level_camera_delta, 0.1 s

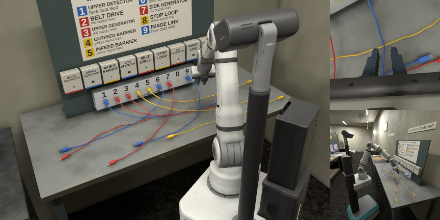R 139 816 1509, -5 86 50, 100 1 9, 21. Base. Camera 936, -3 54 84, 100 6 0

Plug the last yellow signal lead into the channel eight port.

R557502496499518499500 B500500500
